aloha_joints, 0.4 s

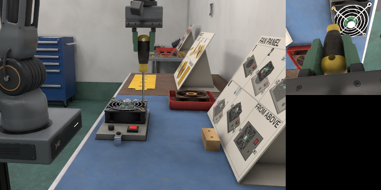R joints 7 2 99 0 79 77, 444 -48 237, 0 1 -100, -99 -10 0, 31. Torso joints 398. Base. Camera 503 -768 288, -8 97 -25, 100 9 1
[0.129, 0.042, 1.721, 0.007, 1.381, 1.337, 0.33, 0.398, 0.000, 0.000, 0.000]

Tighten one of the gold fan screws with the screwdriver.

[0.127, 0.042, 1.720, 0.005, 1.385, 0.651, 0.23, 0.398, 0.000, 0.000, 0.000]
